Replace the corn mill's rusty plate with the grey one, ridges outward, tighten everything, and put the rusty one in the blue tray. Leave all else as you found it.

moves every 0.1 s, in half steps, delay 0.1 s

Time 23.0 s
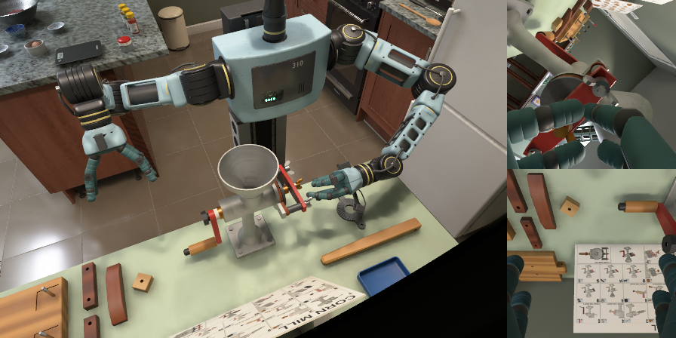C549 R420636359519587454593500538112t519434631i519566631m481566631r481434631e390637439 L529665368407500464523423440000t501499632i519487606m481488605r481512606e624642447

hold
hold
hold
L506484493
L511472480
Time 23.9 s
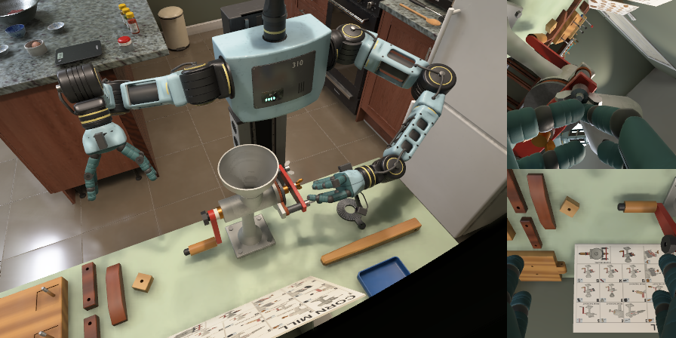C549 R421636359519587454593500538112t519434631i519566631m481566631r481434631e390637439 L530662363407500464523423440000t501496631i519487606m481488605r481512606e623640443

L503562497t500504502
L493558527
L482534553t500499500
L477504564t500498499
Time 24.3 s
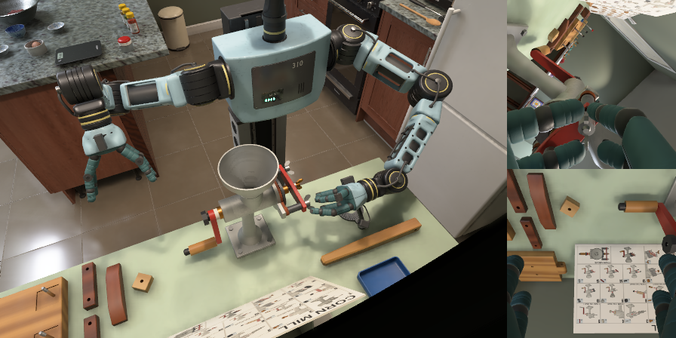C549 R420636358519587454593500538112t519434631i519566631m481566631r481434631e390637439 L531670360407500463524423440001t501504634i519487606m481488605r481512606e620644441

L480472555
L486448540t500496498
L498436510t499495498
L511438482t499497498
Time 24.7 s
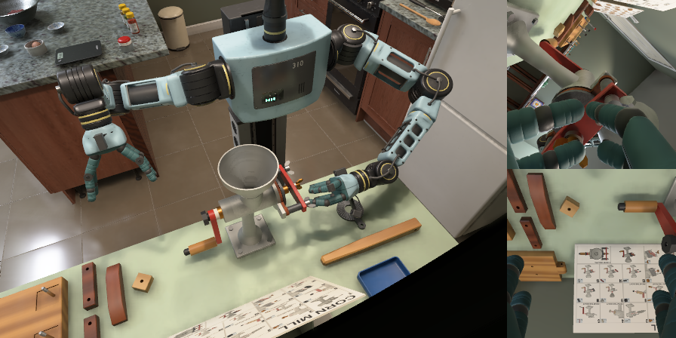C549 R421636358519587454593500538112t519434631i519566631m481566631r481434631e390638439 L528669368407500463524424440000t502501633i519487606m481488605r481512606e623644446

L519460457
L525488442t499503501e482482465
L522524446t499503501e476502465
L516550461t499504502
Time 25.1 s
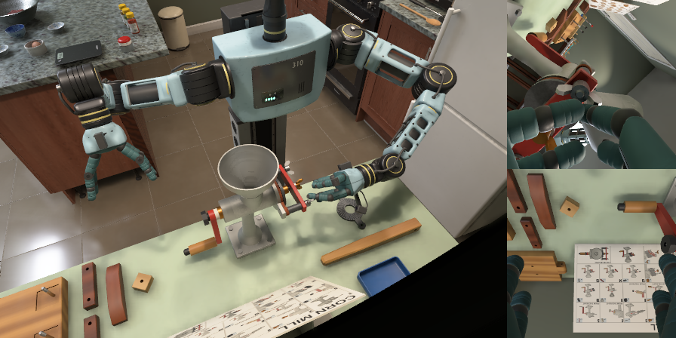C549 R421636359519587454593500538112t519434631i519566631m481566631r481434631e390637439 L530662364407500464523423440000t502494630i519487606m481488605r481512606e623640444

L504562491t499505502
L494560523
L483538549
L478510562
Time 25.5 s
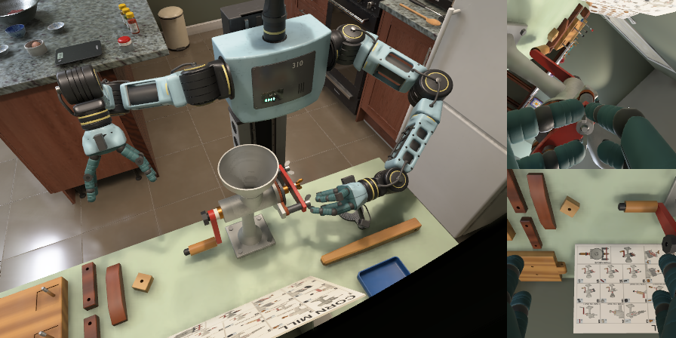C549 R420636358519587454593500538112t519434631i519566631m481566631r481434631e390637439 L531668359407500464524423440000t501502633i519487606m481488605r481512606e620643441

L481476557
L485450544
L498436514t499497499
L508438485t499498499
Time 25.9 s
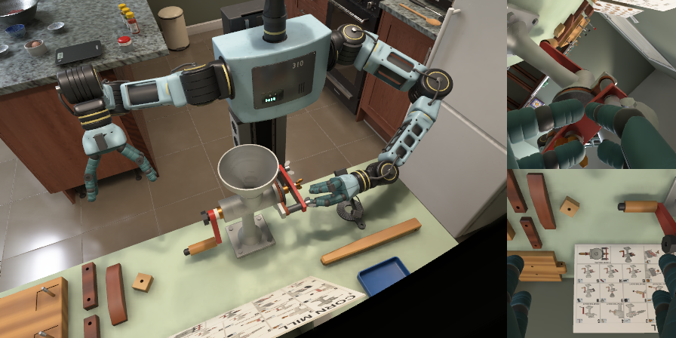C549 R421636358519587454593500538112t519434631i519566631m481566631r481434631e390638439 L528669368407500463524424440000t501501633i519487606m481488605r481512606e623644446

L519458459e492466473
L523486444t500501500
L522520446
L517546457t500503501
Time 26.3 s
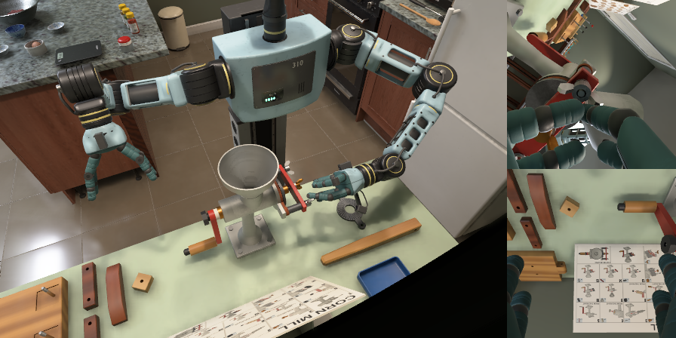C549 R421636359519587454593500538112t519434631i519566631m481566631r481434631e390638439 L530662364407500463523423440000t501495631i519487606m481488605r481512606e623639444

L507562487t500504501
L496562517t500504501
L486542546
L478514562
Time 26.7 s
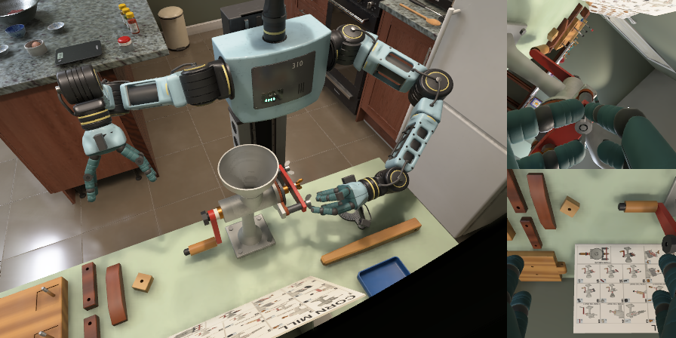C549 R420636358519587454593500538112t519434631i519566631m481566631r481434631e390638439 L532668359407500464523423440000t501501633i519487606m481488605r481512606e621643441

L481480559
L484454546
L496438517
L507436489t499498499e505456489
